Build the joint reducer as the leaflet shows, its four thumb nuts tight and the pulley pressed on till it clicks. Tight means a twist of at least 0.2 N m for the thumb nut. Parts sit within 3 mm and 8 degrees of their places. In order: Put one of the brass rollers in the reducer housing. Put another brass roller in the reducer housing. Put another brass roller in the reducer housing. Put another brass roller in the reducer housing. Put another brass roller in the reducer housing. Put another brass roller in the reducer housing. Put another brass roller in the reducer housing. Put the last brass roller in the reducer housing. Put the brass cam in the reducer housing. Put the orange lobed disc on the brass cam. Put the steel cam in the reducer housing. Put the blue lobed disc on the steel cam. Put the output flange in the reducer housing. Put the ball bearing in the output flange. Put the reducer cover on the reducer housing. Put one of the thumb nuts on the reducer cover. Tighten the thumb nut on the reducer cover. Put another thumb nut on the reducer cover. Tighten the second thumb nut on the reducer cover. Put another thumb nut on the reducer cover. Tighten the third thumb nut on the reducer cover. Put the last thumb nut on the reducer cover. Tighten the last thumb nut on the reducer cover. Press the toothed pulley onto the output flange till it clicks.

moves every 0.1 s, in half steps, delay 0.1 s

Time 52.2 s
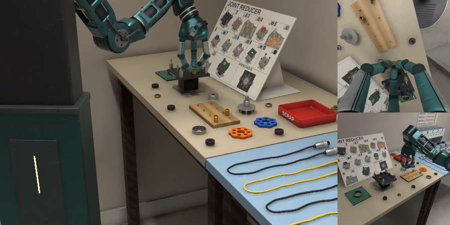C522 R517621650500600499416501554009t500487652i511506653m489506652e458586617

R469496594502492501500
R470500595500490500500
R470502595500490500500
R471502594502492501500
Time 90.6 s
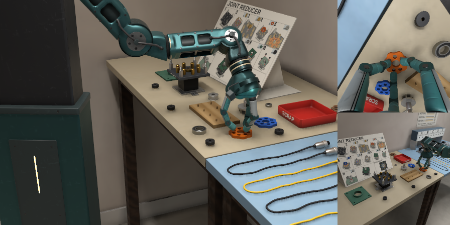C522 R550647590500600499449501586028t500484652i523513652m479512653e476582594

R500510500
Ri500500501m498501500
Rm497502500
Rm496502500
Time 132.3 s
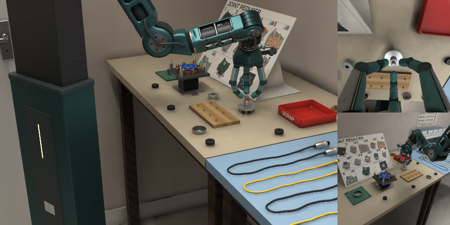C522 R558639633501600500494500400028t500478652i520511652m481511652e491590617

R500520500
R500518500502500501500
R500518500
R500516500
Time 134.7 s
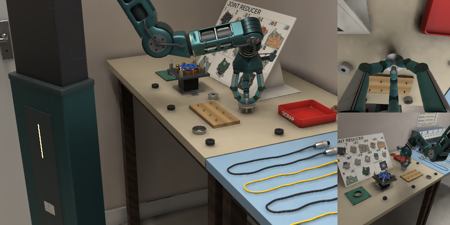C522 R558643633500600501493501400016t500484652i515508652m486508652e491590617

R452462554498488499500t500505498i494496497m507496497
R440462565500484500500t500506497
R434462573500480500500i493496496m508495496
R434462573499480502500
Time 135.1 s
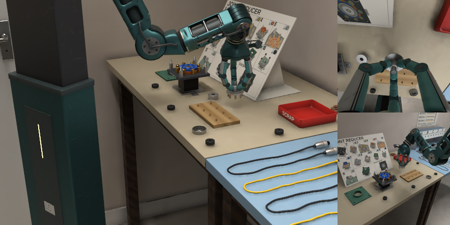C522 R550635642501600500501500400016t500484652i515508652m486508652e484593620

R434462570500482503500
R433462572502482501500
R434462573502480501500
R434462573500480503500
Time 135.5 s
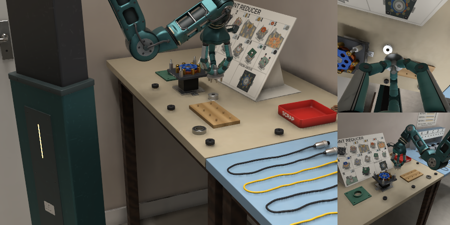C522 R533626660501600500517500401016t500484652i514508652m486508652e478595625

R436466577500480503500
R441472581500480500500
R453484578500482500500
R464494571502484501500
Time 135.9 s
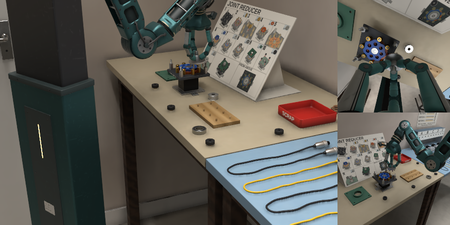C522 R519618677501600499532499405016t500484652i514508652m486508652e476595632

R478510549502490501500
R489520524502496501500
R497516508
hold
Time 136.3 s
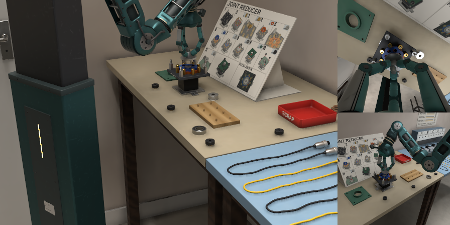C522 R513620688500600499539499408016t500484652i514508651m486508652e475594636

hold
hold
R500508500
R498516499
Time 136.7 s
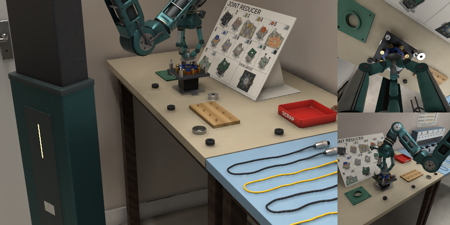C522 R513621688500600500539500408016t500484652i514508651m486508652e475594636

R498514499
R500510500
R500508500
R500508500
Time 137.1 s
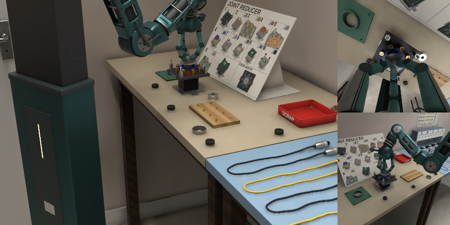C522 R513624688500600500539500408016t500484652i514508651m486508652e474595635

hold
hold
R500500500
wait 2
R500504500
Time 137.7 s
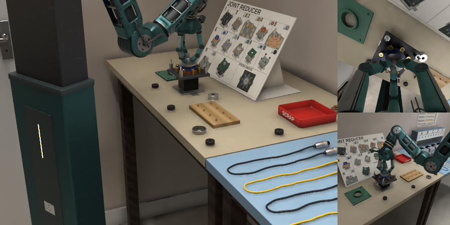C522 R513625688500600500539500408016t500484652i514508651m486508652e473595635

R500510500
R500514500
R500512500
R500506500
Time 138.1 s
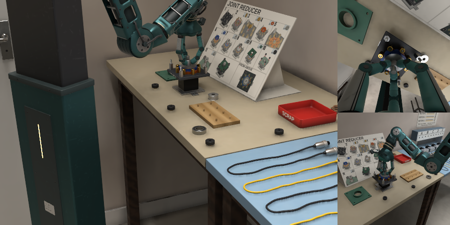C522 R513627688500600500539500408015t500484652i514508652m487508652e473595634

R498504499
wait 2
Rt500503499i497497499m503497499
R500502500t500499500i500500501m501500500
R500500500i501500500m499500500
Rt500498500i501501500m499501500
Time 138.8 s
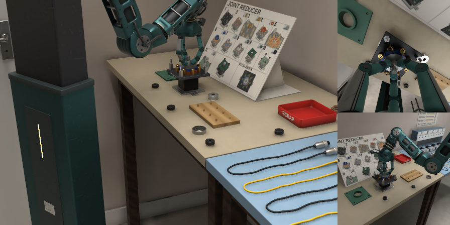C522 R513627688500600500539500408017t500484652i515509652m486508653e473595634

R500498500t500498500i502501499m498501500
R500496500t500497500i502501500m497501500
R500490500t500492500i508504500m492505500
R498484499t500486501i512507501m487507500
R500478500t500486500i512507500m487507500
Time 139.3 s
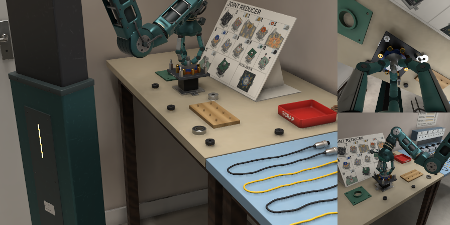C522 R513626688500600500540500408026t500479652i519511652m482510653e473595634

R500474500t500491500
R501468498500498500500
R502462491500500500500
R502472464500508500500
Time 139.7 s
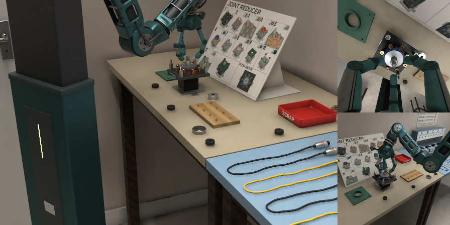C522 R513621688500600500540500408053t500465652i530517652m470517653e475594636

R504488432500516500500
R505504411500524500500
R505516404500528500500
R505520401499528502500
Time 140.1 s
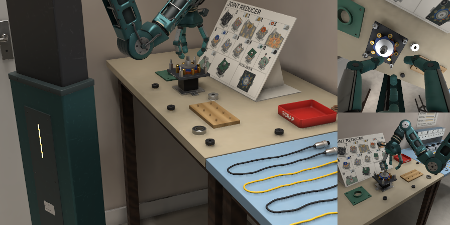C522 R514617675501600501529501404054t500465652i531518652m470518653e472596630

R505522401499528502500
R507522402498528499500
R507522402498528499500
R508520400497528500500
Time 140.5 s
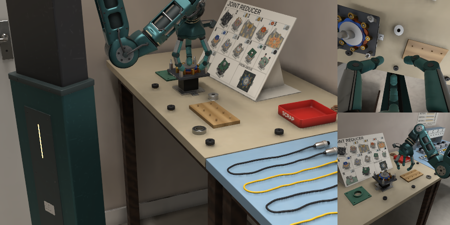C522 R515622653500600501508501400054t500465652i531518652m470518653e462599620

R506520399497528500500
R506522399498528499500
R508522400498528499500
R508522400498528496500
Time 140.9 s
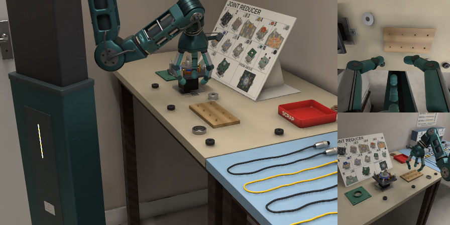C522 R517626631500600502486502401054t500465652i531518652m470518653e456599617

R506522399496528495500
R506522399497528498500
R508524403497526500500
R508534420498520503500
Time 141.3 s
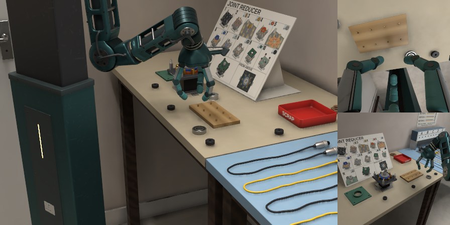C522 R518631610503600501466502406054t500465652i531518652m470518653e455599616

R508544440498514506500
R504544468
R502536491
R500522500
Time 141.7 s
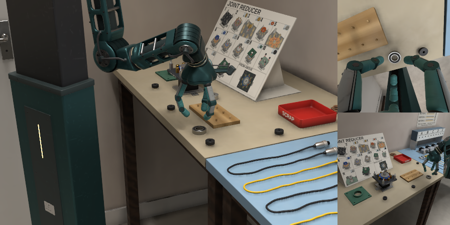C522 R519639596500600501455501410054t500465652i531518652m470518653e457599614

hold
hold
hold
R498518499500498500500
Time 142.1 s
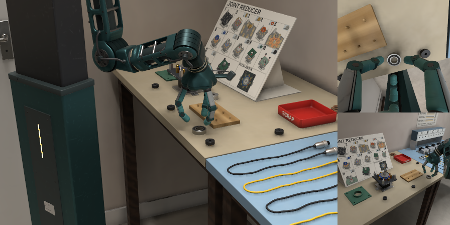C522 R519642596500600500456500410054t500465652i531518652m470518653e457599614

R498534499
R498532499
R498522499
R500518500
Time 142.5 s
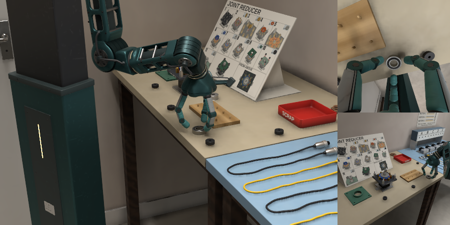C522 R519648596500600500456500410054t500465652i531518652m470518653e456599615

R500516500
hold
R500502500
hold
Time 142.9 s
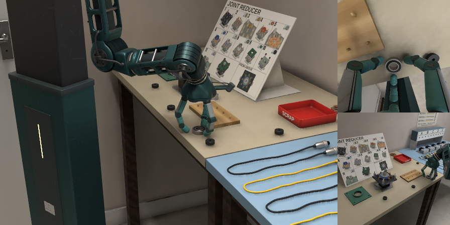C522 R519651596500600500456500410054t500465652i531518652m470518653e456599615

hold
Rt500505500i496498500m504497500
hold
Rt500505500m504497500
Rt500505500i497498500m504497500
Rt500505500i497498500m504497500
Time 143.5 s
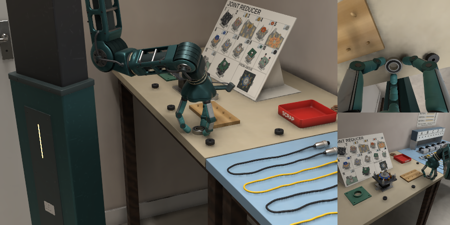C522 R519651596500600500456500410045t500470652i527516652m473515653e455599615

Rt500505500i497498501m504497500
Rt500501500i497498501m505497500
Rt500503499i497498499m504498499
Rt500507497i492495496m509495496
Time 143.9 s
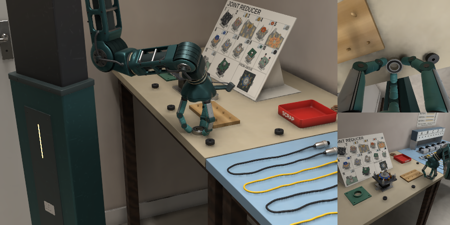C522 R519651596500600500456500410039t500473653i525515653m477513653e455599615

Rt500512495i487492493m514492493
hold
hold
R500486500500502500500i488493495
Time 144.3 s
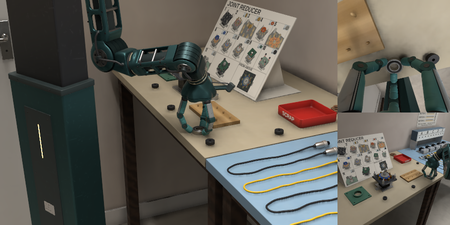C522 R519651596500600500456500410036t500475652i524514652m478513652e455599615

R499474504
R496468525
R494466548500496500500
R490464570500492500500
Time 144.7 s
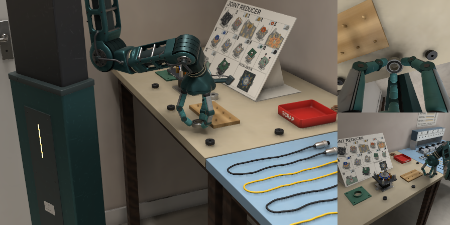C522 R519645600500600500456500410036t500475652i524514652m478513652e455599615

R487462586500488500500
R486460595500486500500
R485460596501486498500
R485462596503486500500
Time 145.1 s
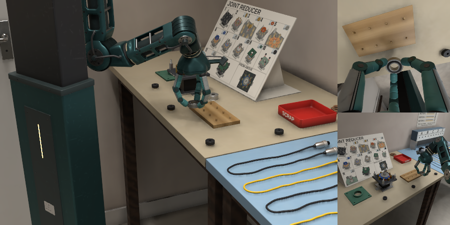C522 R516637619501600499464499407036t500475652i524514652m478513652e449600618

R487462596502486501500
R487460596502484501500
R486460598503484500500
R486460598503486500500
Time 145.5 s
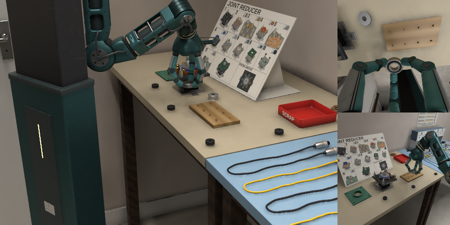C522 R513629637500600499474499403036t500475652i524514652m478513652e448599617

R488460599502486501500
R492462600502488501500
R497466600502490501500
R505474602
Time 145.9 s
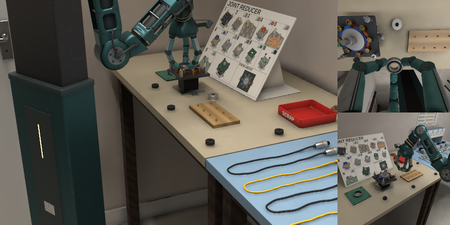C522 R510621659500600499484499401036t500475652i524514652m478513652e457599620

R511480601
R514484594503502500500
R514492581503506500500
R510508553501506498500
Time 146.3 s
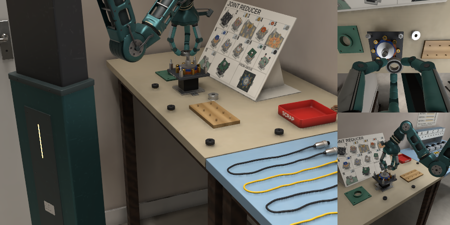C522 R512616683500600500485500401036t500475652i524514652m478513652e467597630

R505518526501506498500
R501512508
R500504500
hold
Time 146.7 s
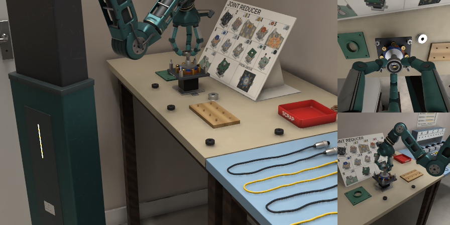C522 R513618688500600500482500402036t500475652i524514652m478513652e469596633

hold
R502506501
R502514501
R502516501
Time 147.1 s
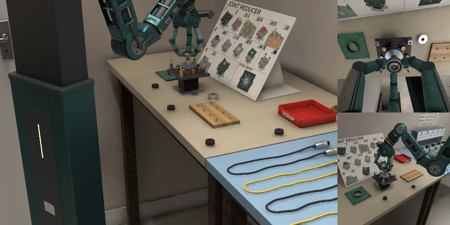C522 R513620689501600500482500402036t500475652i524514652m478513652e468596633

R502516501
R502514501
R500510500
R500508500t500510496i489492495m513492494
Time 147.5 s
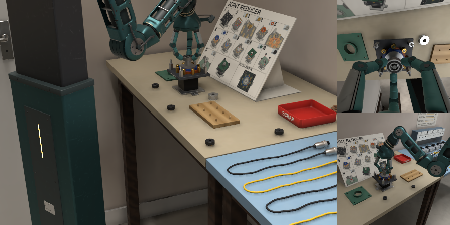C522 R513623689501600500482500402036t500475652i524514652m478513652e467597632

R500508500i489492495m513492494
R500506500i489492495m513492494
Ri489492495m513492494
Ri489492495m513492494
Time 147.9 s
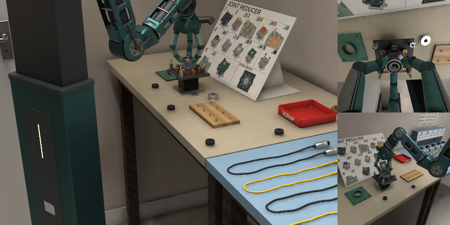C522 R513624689501600500482500402036t500475652i524514652m478513652e467597631

Ri489492495m513492494
Ri489492495m513492494
Ri489492495m513492494
R500504500i489492495m513492494
R500510500i489492495m513492494
R500512500i489492495m513492494
R500512500i489492495m513492494
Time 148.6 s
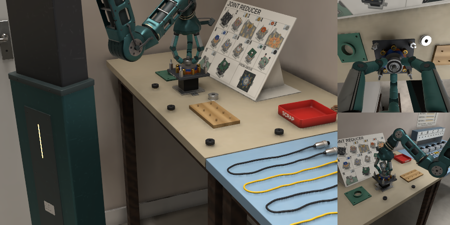C522 R513626689501600500482500402036t500475652i524514652m478513652e466597631

R500512500i489491495
R500510500i489491495
Ri489491495
R498502499i489491495m513492494
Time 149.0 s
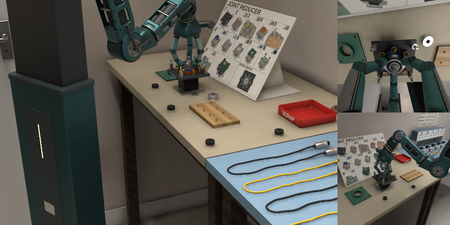C522 R513628689501600500482500402036t500475652i524514652m478513652e466597630

Ri489491495m513492494
Ri489491495m512492494
Rt500507498i492494497m509494496
R500500500t500502499i498498499m503498499
Rt500499500i501500500m499500500
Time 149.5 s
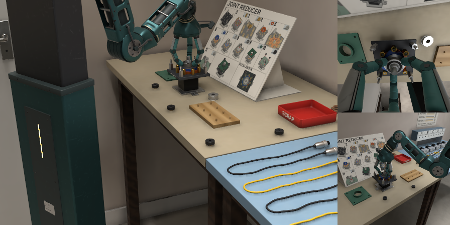C522 R513628689501600500482500402036t500475652i524514652m478513652e466597630

R500498500t500499500i501501500
Rt500498500i501501500m499501500
R500498500t500498500i502501500m498501500
R500494500t500493500i505503500m493504500
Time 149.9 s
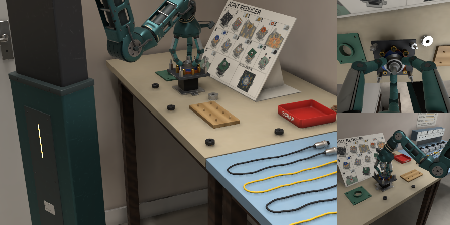C522 R513628689501600500482500402041t500472652i526515652m476514652e466597630

R500488500i505503500
R502482501500502500500t500495500i503502500
R500476503
R498474509500502500500
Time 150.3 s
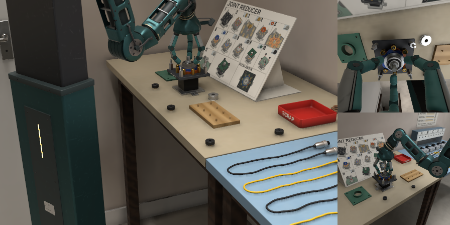C522 R513625689501600500481500402054t500465652i531518652m470517652e466597631

R497480530
R495488556
R493496582500498500500
R492500597502496501500
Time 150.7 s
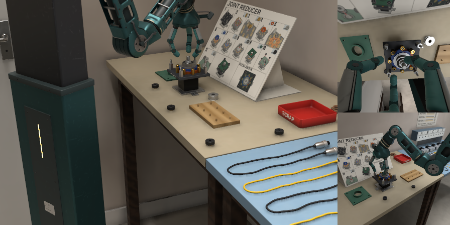C522 R512621698501600500481500402054t500465652i531518652m469518652e469596636

R488506602502494501500
R482514599
R471530591501496498500
R461546578501496498500
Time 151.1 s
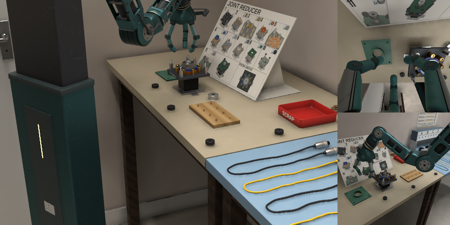C522 R509624719500600500484500401054t500465652i531518652m469518652e473591649

R460556560
R467556543
R481550521503502500500
R495540506
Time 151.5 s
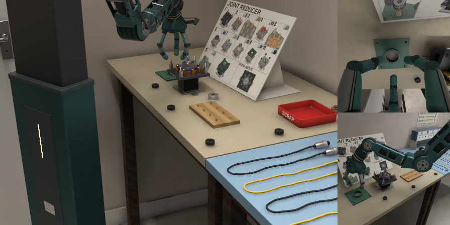C522 R501635732500600499485500401054t500465652i531518652m469518652e470588656

R500522500502502501500
hold
hold
R500502500t500499500i501500500m499500500
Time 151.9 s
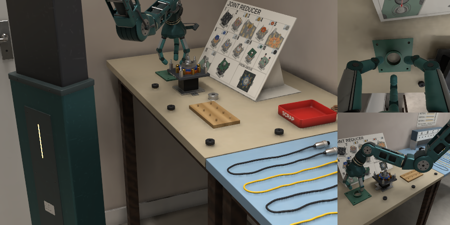C522 R501639732500600500484500401054t500465652i531518652m469518652e470588655

R500512500t500494500i505503500m495503500
R498524499
R498530499
R498528499500498497500
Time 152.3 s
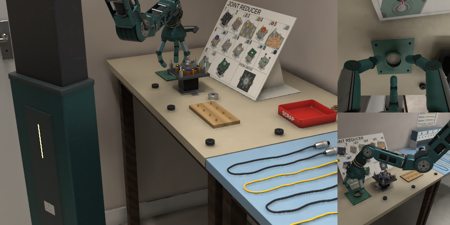C522 R501643732500600500484500401064t500460652i535520652m465520652e470589655

R498522499
R500518500500500500500
R500518500
R500516500
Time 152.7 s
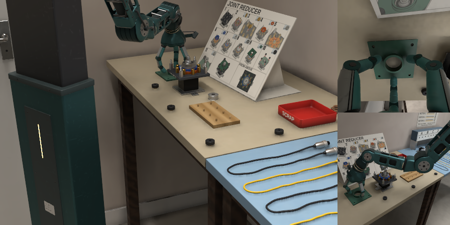C522 R501648732501600500484500401066t500459652i536521652m464521652e469589655

R500510500
hold
hold
Rt500505500i496498500m504498500
hold
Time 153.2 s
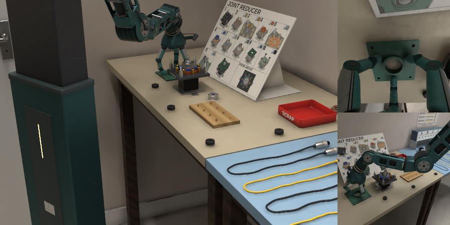C522 R501649732501600500484500401066t500459652i536521652m464521652e469589655

Rt500505500i496498500m504498500
Rt500505500i496498500m504498500
Rt500505500i496498500m504498500
Rt500505500i496498500m504498500
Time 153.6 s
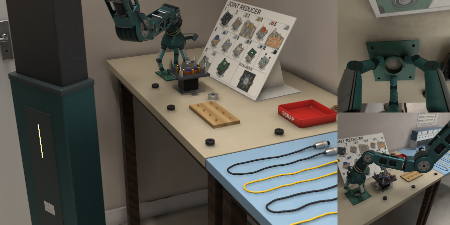C522 R501649732500600500484500401054t500466652i531518652m469518652e469589655

Rt500499500i496498500m504498500
Ri501500500m504498500
Rt500505499i496498499m504498499
Rt500511497i489494496m510494496
Rt500516495i483490493m516491493
Ri483490493m516491493
Rm516491494
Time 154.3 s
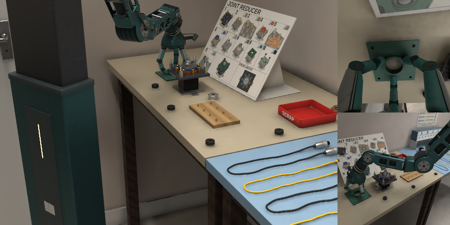C522 R501649732501600500484500401048t500468652i529517652m472516652e469589655

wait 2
R500486500
R500468500
R502448501
R501430498
